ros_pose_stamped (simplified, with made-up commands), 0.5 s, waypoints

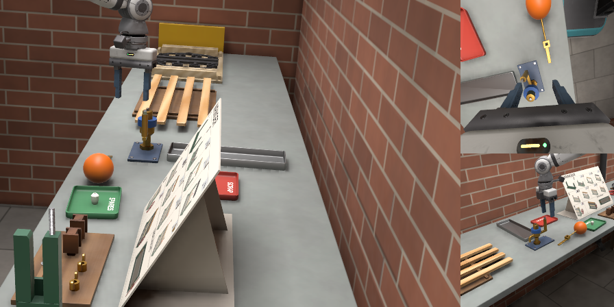R 465 420 171, 1 -5 -100, -100 -3 -1, 62. Camera 1023 -1226 636, -16 93 -33, 98 20 7
pose: {position: {x: 0.4653, y: 0.4197, z: 0.1711}, orientation: {x: 0.717, y: -0.697, z: 0.021, w: 0.016}}
gripper: {position: 0.0623}

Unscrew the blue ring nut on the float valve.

pose: {position: {x: 0.4893, y: 0.4793, z: 0.1215}, orientation: {x: 0.685, y: -0.728, z: 0.002, w: -0.002}}
